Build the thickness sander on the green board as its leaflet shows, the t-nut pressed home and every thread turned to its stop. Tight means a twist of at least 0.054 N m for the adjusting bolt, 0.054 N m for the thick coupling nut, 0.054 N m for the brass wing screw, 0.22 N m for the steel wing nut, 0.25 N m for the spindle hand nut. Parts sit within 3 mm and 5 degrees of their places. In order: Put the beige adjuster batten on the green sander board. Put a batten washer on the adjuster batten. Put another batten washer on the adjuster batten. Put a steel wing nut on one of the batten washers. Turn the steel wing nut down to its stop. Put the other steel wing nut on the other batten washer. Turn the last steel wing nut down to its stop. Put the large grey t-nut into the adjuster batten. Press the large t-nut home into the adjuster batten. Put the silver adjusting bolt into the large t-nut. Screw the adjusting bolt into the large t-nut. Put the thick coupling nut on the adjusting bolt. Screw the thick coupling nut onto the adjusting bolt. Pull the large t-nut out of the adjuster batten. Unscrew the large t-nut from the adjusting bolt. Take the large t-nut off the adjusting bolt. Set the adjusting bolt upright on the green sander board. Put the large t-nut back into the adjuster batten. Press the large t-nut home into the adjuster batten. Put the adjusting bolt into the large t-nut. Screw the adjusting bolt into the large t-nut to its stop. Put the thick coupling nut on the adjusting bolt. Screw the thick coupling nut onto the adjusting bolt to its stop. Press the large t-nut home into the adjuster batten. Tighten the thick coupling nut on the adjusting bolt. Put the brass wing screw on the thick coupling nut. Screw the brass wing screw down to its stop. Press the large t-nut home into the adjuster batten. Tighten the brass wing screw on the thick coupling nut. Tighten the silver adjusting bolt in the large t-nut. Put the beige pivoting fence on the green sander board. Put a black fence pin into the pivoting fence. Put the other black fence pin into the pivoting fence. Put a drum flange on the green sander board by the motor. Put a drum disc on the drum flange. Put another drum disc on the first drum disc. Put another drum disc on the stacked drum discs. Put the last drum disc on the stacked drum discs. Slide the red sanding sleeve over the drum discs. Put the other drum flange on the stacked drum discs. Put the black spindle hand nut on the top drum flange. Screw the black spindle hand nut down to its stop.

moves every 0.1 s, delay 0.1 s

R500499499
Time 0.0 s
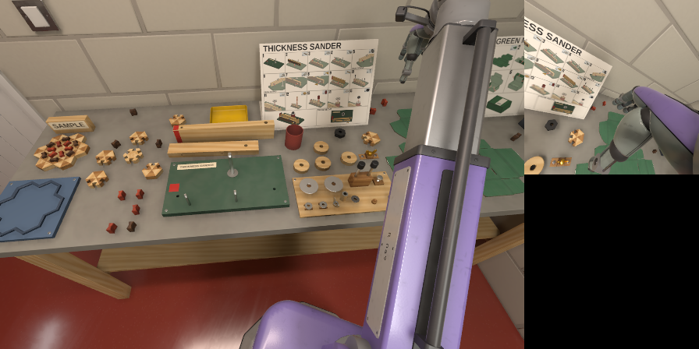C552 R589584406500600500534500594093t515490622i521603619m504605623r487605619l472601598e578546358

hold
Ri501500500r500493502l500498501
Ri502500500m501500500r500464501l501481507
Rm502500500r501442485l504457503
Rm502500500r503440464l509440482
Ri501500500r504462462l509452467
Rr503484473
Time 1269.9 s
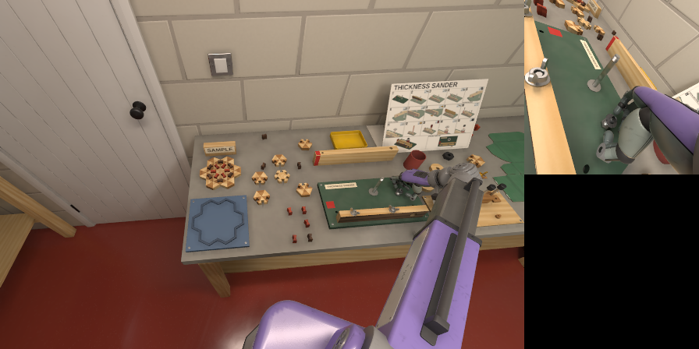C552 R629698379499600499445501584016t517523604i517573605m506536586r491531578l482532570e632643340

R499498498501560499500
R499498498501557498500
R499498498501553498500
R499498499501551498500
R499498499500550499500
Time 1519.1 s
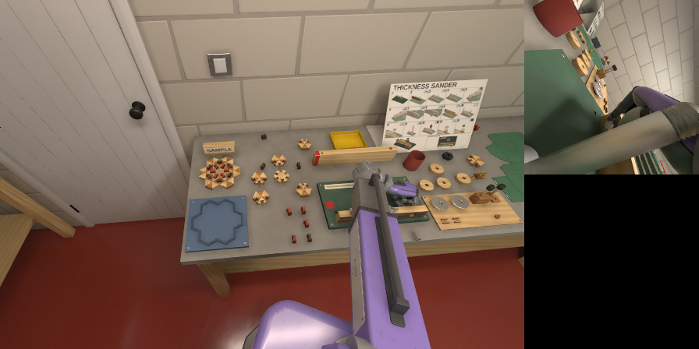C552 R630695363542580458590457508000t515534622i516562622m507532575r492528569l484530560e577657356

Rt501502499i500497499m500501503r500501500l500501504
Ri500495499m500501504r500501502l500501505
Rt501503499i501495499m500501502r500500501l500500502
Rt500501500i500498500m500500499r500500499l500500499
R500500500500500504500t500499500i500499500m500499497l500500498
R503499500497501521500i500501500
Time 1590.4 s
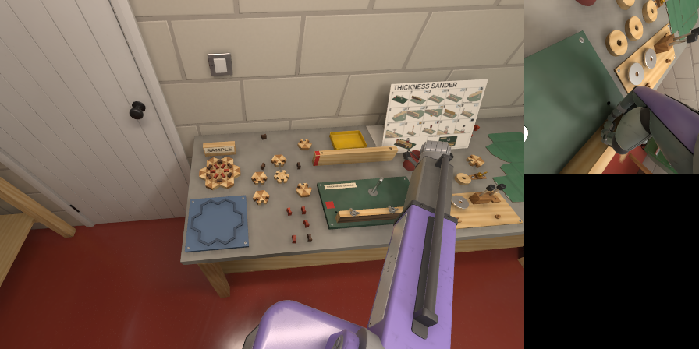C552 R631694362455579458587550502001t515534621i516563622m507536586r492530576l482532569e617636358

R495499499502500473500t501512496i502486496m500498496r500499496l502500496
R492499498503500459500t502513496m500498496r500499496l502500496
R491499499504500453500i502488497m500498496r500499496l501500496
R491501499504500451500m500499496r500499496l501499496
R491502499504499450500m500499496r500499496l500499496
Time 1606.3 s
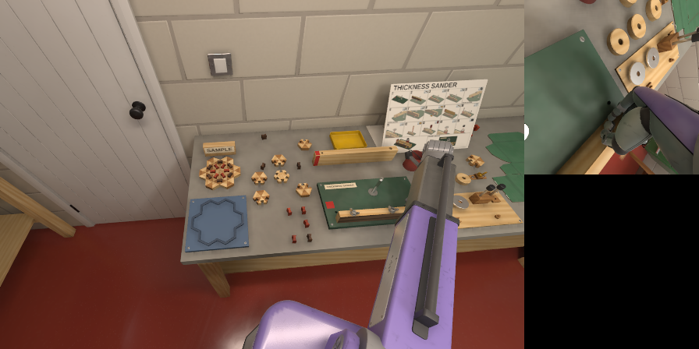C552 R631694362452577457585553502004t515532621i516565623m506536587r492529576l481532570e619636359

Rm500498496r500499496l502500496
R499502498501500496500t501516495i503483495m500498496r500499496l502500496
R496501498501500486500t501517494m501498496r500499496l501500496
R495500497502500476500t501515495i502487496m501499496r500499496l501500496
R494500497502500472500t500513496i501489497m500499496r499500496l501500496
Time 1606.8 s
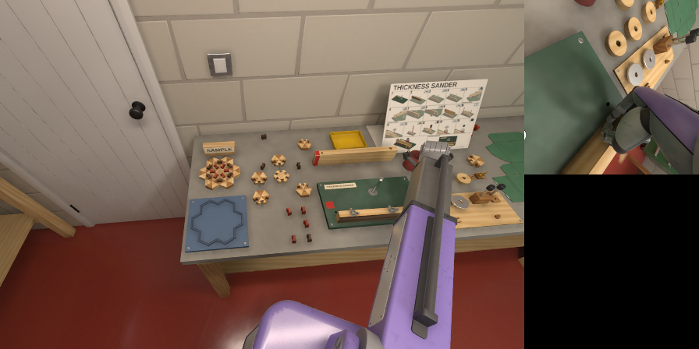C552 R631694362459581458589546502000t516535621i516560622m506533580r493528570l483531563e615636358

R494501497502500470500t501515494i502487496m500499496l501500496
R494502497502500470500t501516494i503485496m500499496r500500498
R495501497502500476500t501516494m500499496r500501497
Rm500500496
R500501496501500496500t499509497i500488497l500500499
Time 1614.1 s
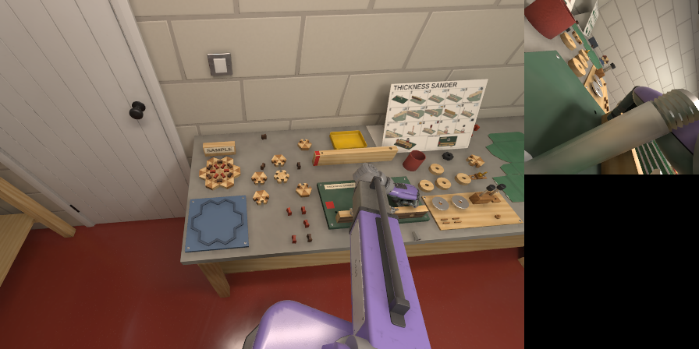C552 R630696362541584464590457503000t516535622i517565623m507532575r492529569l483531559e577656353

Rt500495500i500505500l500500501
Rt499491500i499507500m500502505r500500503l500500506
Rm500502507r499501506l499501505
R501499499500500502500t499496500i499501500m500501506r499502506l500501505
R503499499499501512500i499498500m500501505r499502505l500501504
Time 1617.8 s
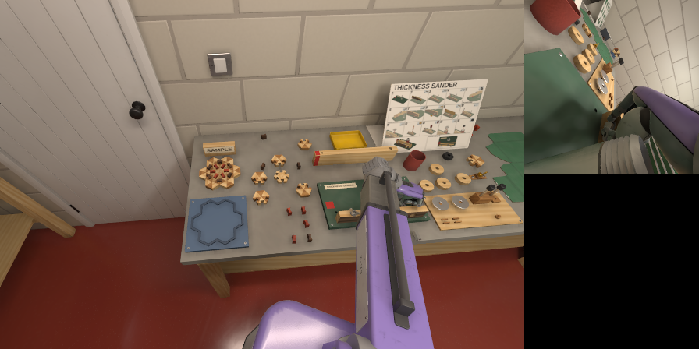C552 R630694362528589463596471503000t515535621i516563622m507533581r492530574l483531564e581650353

Rt502514495i503484496m500499496r500499496l500499496
R501499498500500500500t501507498i501492498m500499499r500500499l500500499
R501499499500500502500t499500500i499500500m500500502r500501502l500501502
R501499500500500504500i499501500m500501503
R501499500500500505500t499500500
R501499500500500504500t500499500i500501500l500500501
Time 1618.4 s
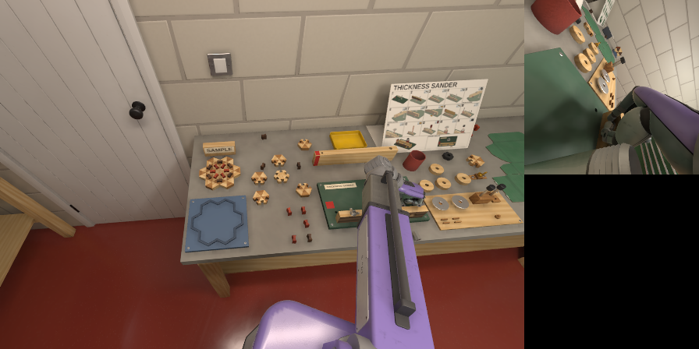C552 R630694362524590463597475503000t515534622i516564623m507533579r492530573l483531563e582649353

hold
Rt500495499i499505500l500500501
Rt500492499i499505500m500501504r500501502l500500504
Rt500494500m500502505r500501503l499501506
Rm500501503r500501503l499501506
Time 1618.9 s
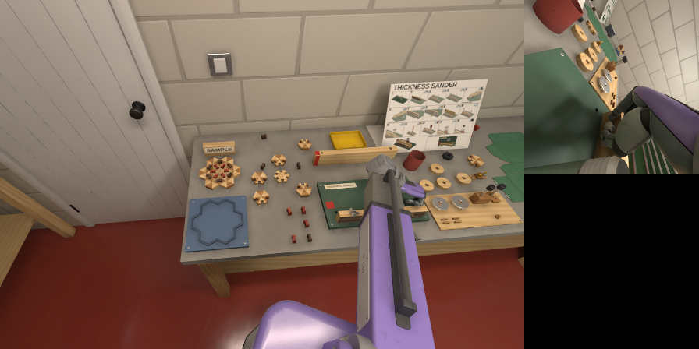C552 R630694362522590463597477503008t515528621i515568623m507534582r492530574l483531565e583648353

Rt500499501m499502503r499501502l499501503
Rt500496501i500505500l500501502
Ri500506499m500501502r500500501
Ri500506499
Rm500500501l500500501
Ri500500501l500500501
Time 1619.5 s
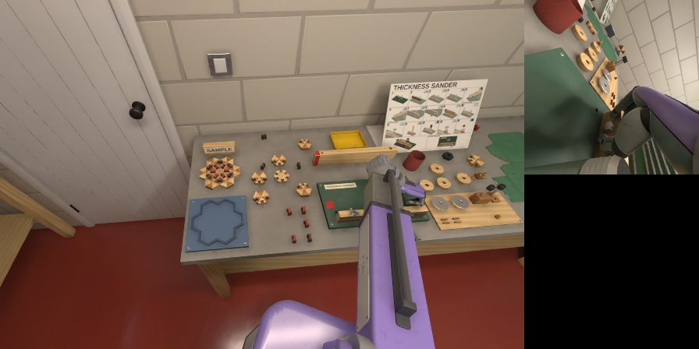C552 R630694362522590463597477503017t515523622i515574622m506536586r491531578l482532570e583648353

hold
Ri500498501
hold
hold
hold
hold
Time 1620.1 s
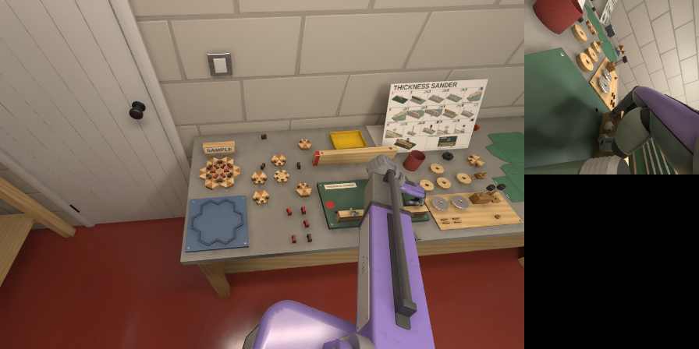C552 R630694362522590463597477503017t515522622i515574623m506536587r492531579l482532570e583648353

hold
R502499499499500508500t500502500i499495500
R503499499498500515500i500494500
R504499499498500519500t501507499i501490499m500500499r500500498l501500500
R504499498499500520500t500503500i500498500m500501500r500500499l500500501
R504499498499500520500
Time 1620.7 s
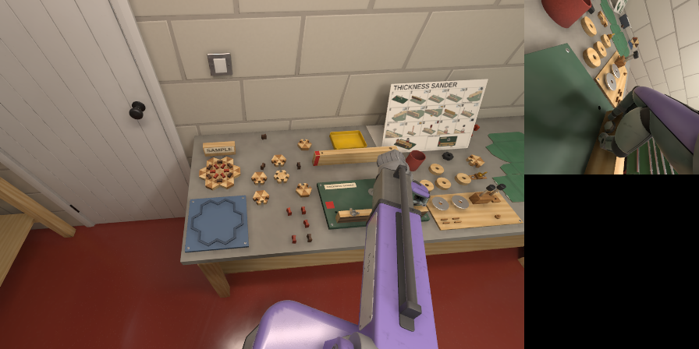C552 R630694362504592460600497503009t515526622i516566623m506536586r492531578l482532570e589643354

R504499498499500519500i499504500m500500501l500500501
R503499498499501512500i499504500
hold
R500499497500500501500i499504500
hold
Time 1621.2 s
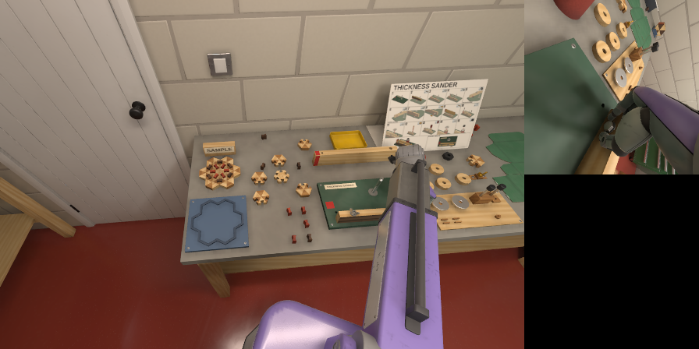C552 R631694362484590459598518503010t515526622i516567623m506536587r492531578l482532571e600638355

Ri499504500
Ri498504500
Ri498505500
hold
hold
Ri498505500
hold
Ri498506500
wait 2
R499500497501501487500i497506500
R498500497502501476500
R498499497501501480500i497506499
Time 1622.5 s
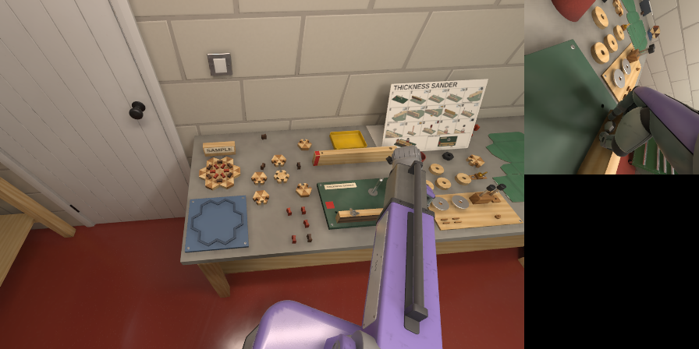C552 R630694362493592461600509504011t515526622i515569623m506536587r492531578l482532571e598639355

R500499497500501491500i498505499
Ri498505499
Ri498505499
hold
R500498497t500504500i500497500
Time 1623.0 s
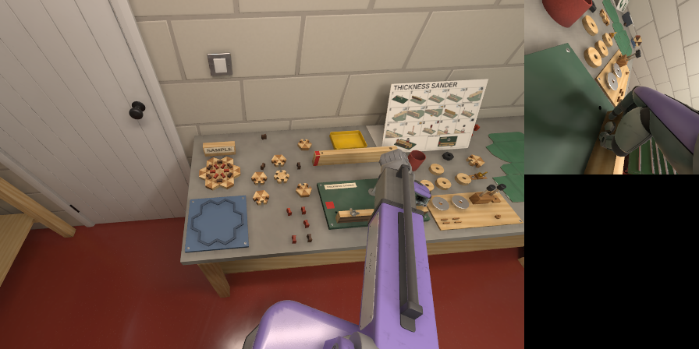C552 R630695362504592461600497503011t515526622i515569623m506536587r492531578l482532571e591643354

Rt500506500i500494500
R500498497
R500499497500500499500t500504500
hold
R500499497500501499500t500500499
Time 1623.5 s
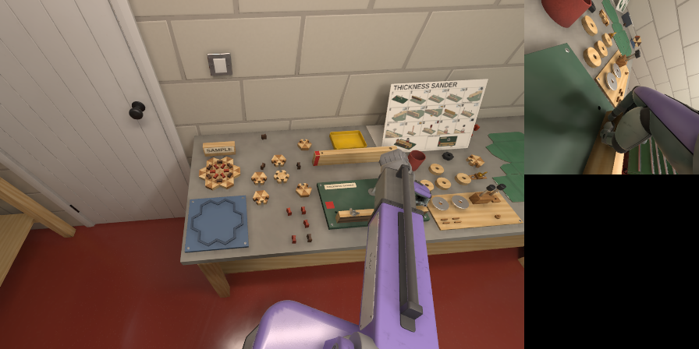C552 R630694362505592461600496504004t516532622i516566623m506536587r492531578l482532571e591642354

R499499497500501492500
R497500497501501480500
R494500497502500470500i500498500
R494501497503500466500t500499500
R495501498502500472500t500503499m500500499
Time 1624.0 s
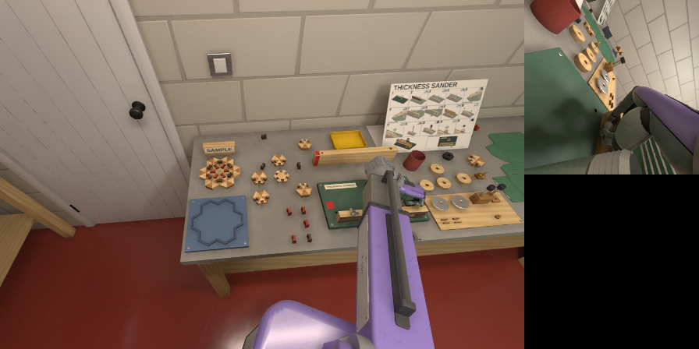C552 R630694361530588463595469503003t516531622i516564622m506536587r492531578l482532571e582649353

R498500498501500485500t500511497i500493498m500499497r500499497l501500498
Rt501518494i501485496m500498496r500499496l502499496
R500499498500500499500t501518493i502483495m500498496r500499496
Rm500498496r500499496l502499496
Rt501513495i502489497l501500498
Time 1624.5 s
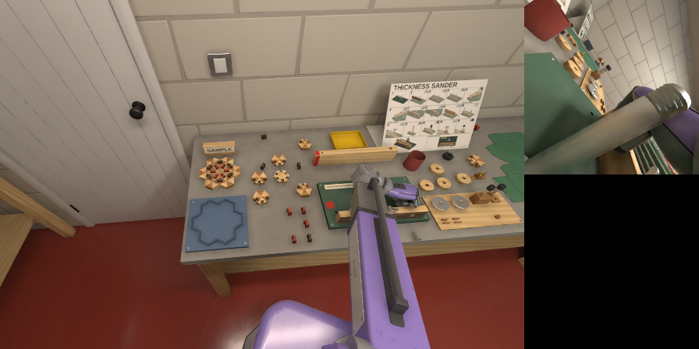C552 R630694362546581464587451503000t516534621i516562622m506534583r492530575l483531567e575658352

R501499499500500502500t500504499i500496499m500500501r499500500l500500501
R501499500500500503500t500499500i500501500m500501503r500501502
R502499500500500505500t500499500
R502499500500500505500t500499500i500501500m500501501
R501499500t500499500
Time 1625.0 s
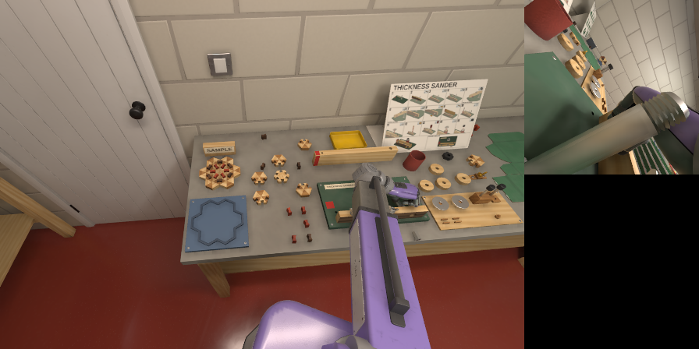C552 R630694362542583463590456503002t515531621i516563622m506535584r492531575l483531567e576656353

Rt500497500i500503500
Rt500491500i499508501m500500501r500500501l500501502
Ri499509501m500501502
Rr499500502l500501502
Rl500501502
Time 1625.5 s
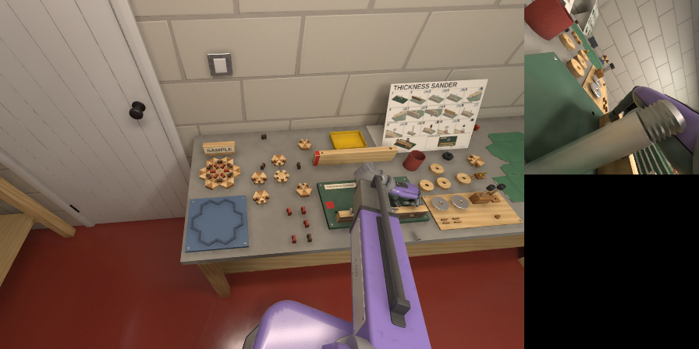C552 R630694362541584464590457503015t515523622i515571623m506536585r492531577l482531568e577655353

R501499499500501502500t500503501i500497500m500501501l500501502
R503499499499501512500t500505500i500494500
R504499499498501522500t500511498i501488498m500499498r500499497l501500499
R505498498498500528500t500502500i500499500m500500501r500500499l500500501
R505498498498500530500m500500501
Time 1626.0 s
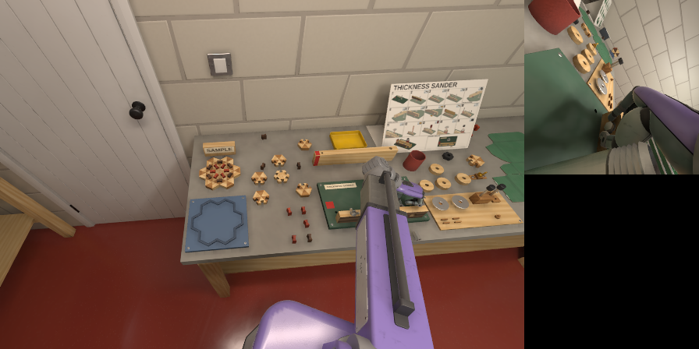C552 R630695362523589461597476502005t515529621i516564622m506536585r491531577l482532569e581650354

R506498498498500530500i499506501r500500501
R506498498498500529500i499505500
R504499498499500519500t500499500i499504500
Ri499504500
R500499497i499504500r500500499
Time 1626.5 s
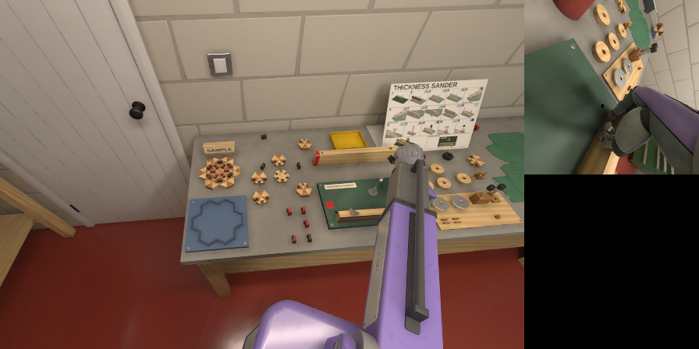C552 R631694362485590459598518503010t515527622i516568623m506536587r491531579l482532570e600638355

R500499497500501500500
hold
Ri498503500
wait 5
R500496499
R500491500
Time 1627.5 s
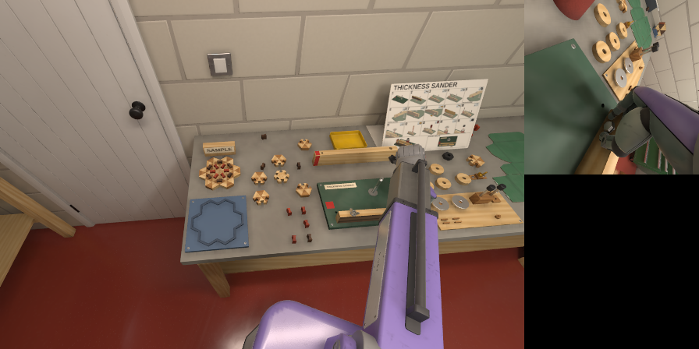C552 R631694362484590460598519503011t515526622i515569623m506536587r491531578l482532570e601638355

R500482502i498503499
R500476503
R500473503i499500499
R500476501i500498500
R500484500i500497500
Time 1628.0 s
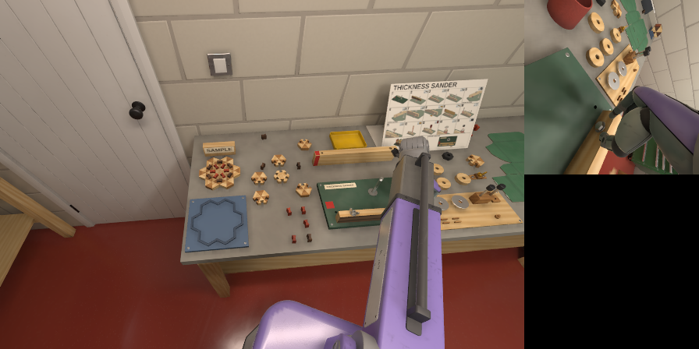C552 R631686363484590459598518503012t515526622i514571623m506536587r491531578l482532570e600631357

hold
Ri500499500
hold
R500499499
B500499500
B500495500
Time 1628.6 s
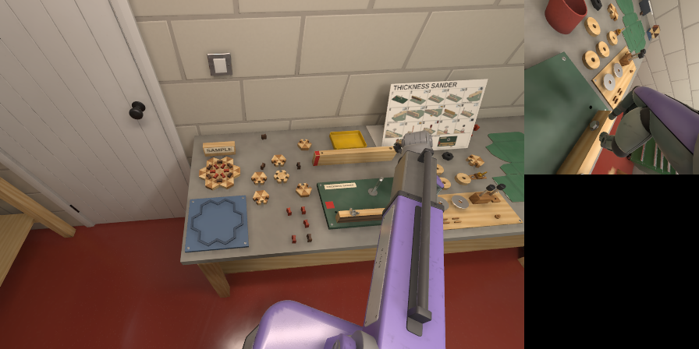C552 R630682364484590459598518503011t515526622i515569623m506536587r491531578l482532570e600628357

B501489500
B502483500
B502476500
B502471500
B503465500
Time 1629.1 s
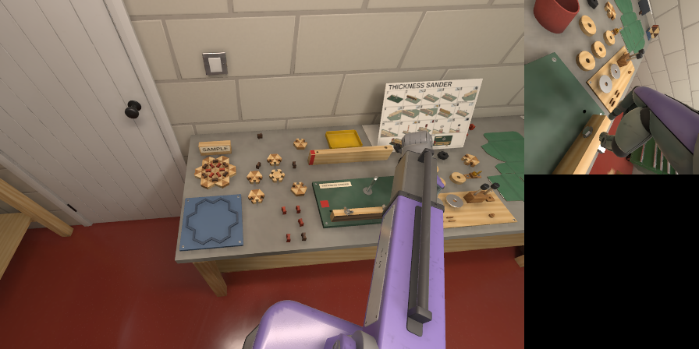C552 R631682363485590459598518502011t515526622i515569623m506536587r491531578l482532570e601628357

B503460500
B504454500
B504450500
B505445500
B505441500
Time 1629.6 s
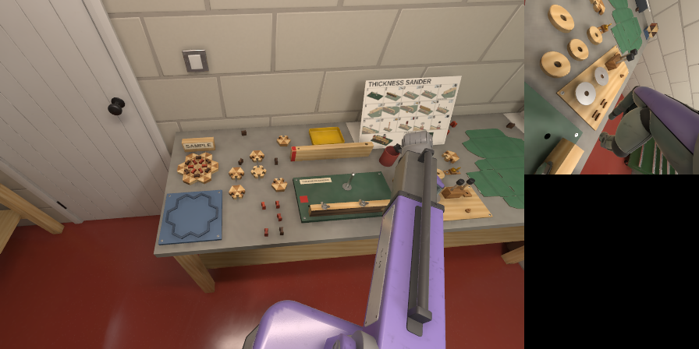C552 R631682363484590459598518502011t515526622i515569623m506536587r491531578l482532570e601628357

B505436500
B505433500
B506430500
B506428500
B506425500
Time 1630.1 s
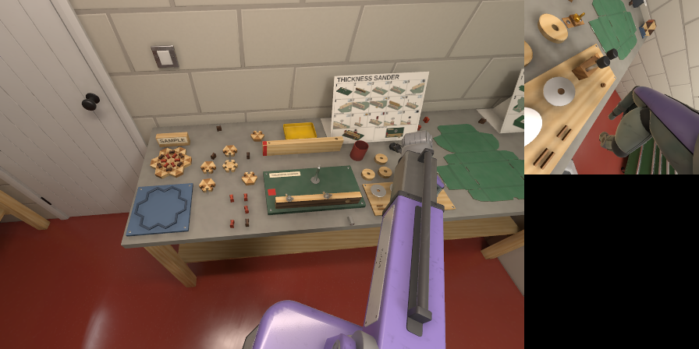C552 R630682364484590459598518502011t515526622i515569623m506536587r491531578l482532570e600628357

B506424500
B506422500
B506423500
B506423500
B507422499
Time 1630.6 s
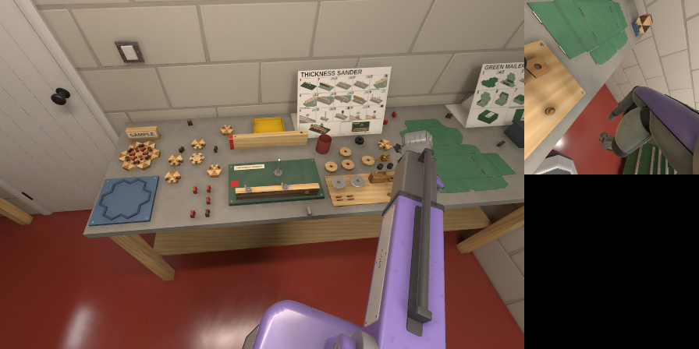C552 R630682364484590459598518502011t515526622i515569623m506536587r491531578l482532570e600628357

B507423499
B506424500
B506427500
B506428500
B506431500
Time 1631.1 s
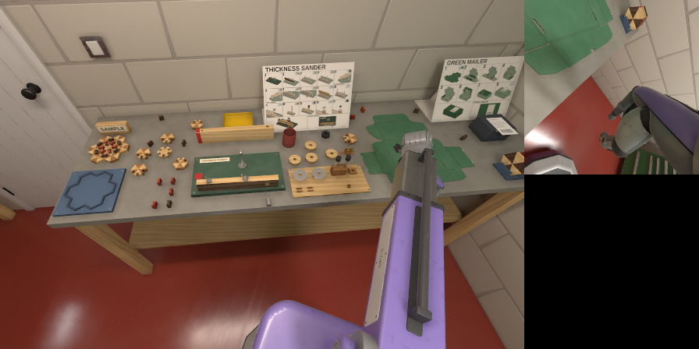C552 R630682364484590459598518502011t515526622i515569623m506536587r491531578l482532570e600628357

B505434500
B505438500
B505442500
B504447500
B504451500
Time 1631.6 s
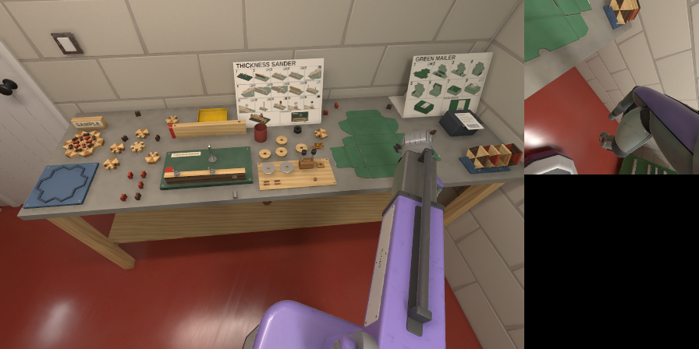C552 R630682364484590459598518502011t515526622i515569623m506536587r491531578l482532570e600628357

B504456500
B503461500
B502467500
B502472500
B502478500
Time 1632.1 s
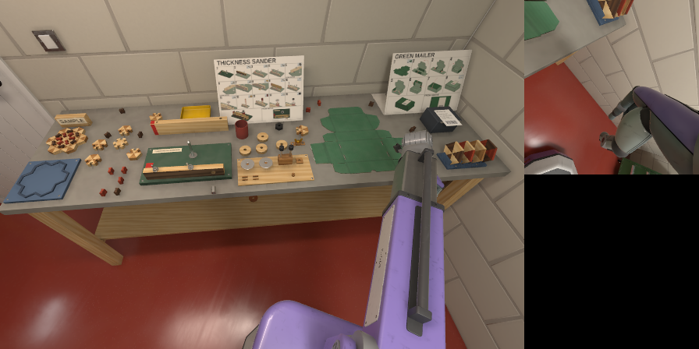C552 R630682364484590459598518502011t515526622i515569623m506536587r491531578l482532570e600628357

B501485500
B501491500
hold
hold
hold
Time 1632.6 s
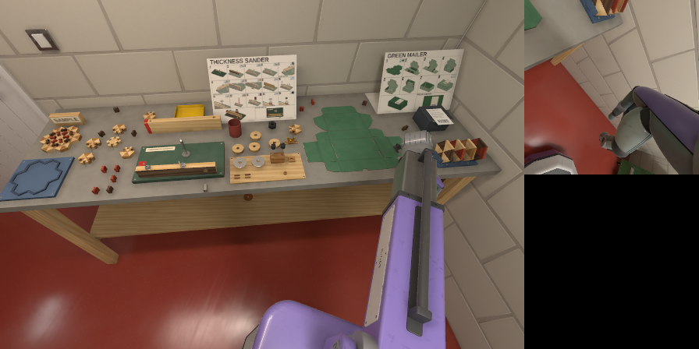C552 R630682364484590459598518502011t515526622i515569623m506536587r491531578l482532570e600628357

hold
hold
R500500499
R500505499e501505501
R500512499e500513500
R500520499e500521500
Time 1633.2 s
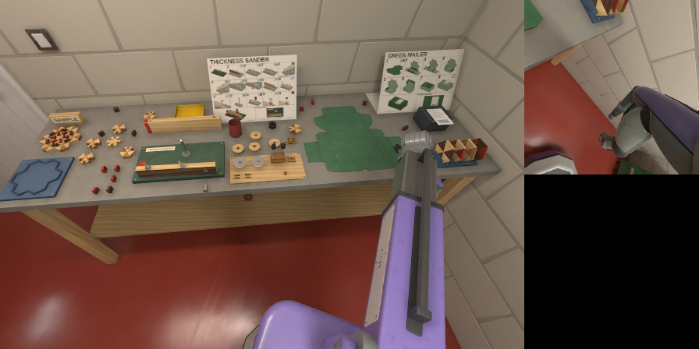C552 R630682364484590459598518503011t515526622i515569623m506536587r491531578l482532570e600628357

R500526499e500526500
R500527499e500527500
R500526499e500526500
R500522499e500523500
R500522499e500523500
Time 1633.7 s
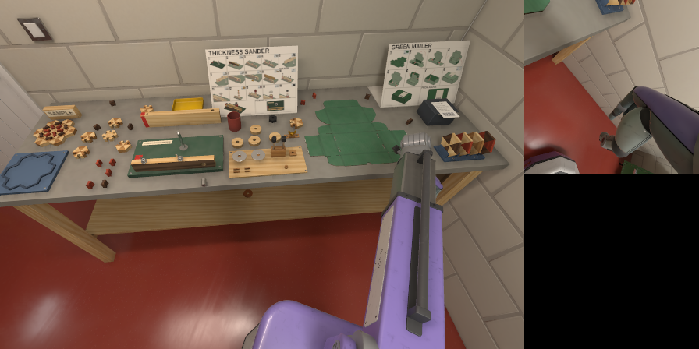C552 R630683363484590459598518502011t515526622i515569623m506536587r491531578l482532570e600629357

R500523499e500524500
R500523499e501523501
R500518499e500519500
R501509499e500511500
hold
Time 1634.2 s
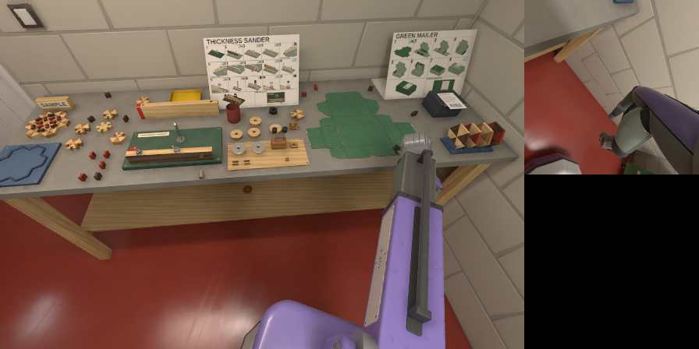C552 R630683363484590459598518502011t515526622i515569623m506536587r491531578l482532570e600629357

hold
R500499500
hold
hold
R495500502501488506500t500499500i500501500
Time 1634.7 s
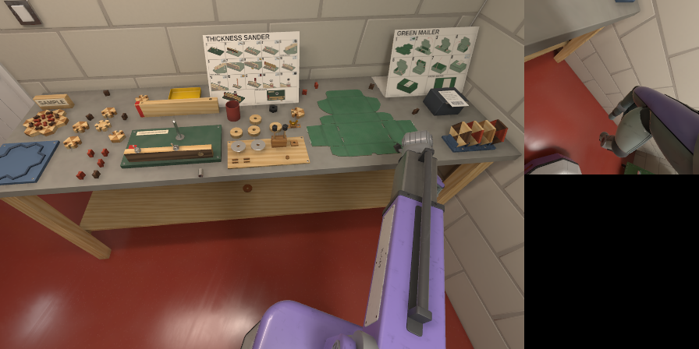C552 R630681364484590459598518502011t515526622i515569623m506536587r491531578l482532570e600627357

R488499506503475512500t500498500i500502500
R475494511505464513500
R463488515507458512500
R451484517508456509500
R445483518508457507500
